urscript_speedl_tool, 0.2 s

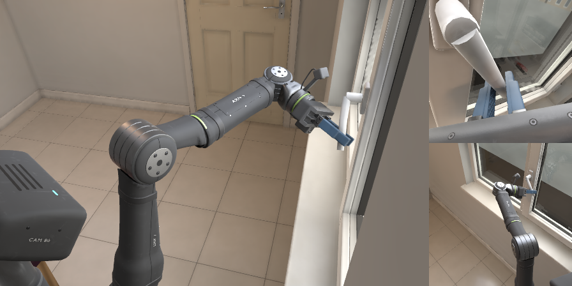R 264 512 645, 61 25 -75, -57 -52 -64, 17. Camera 1854, -4 62 79, 100 6 0

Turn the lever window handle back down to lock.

speedl(in_tool([-0.001, -0.063, -0.027, 0.37, -0.22, 0.58]), a=5)
rq_move(254)
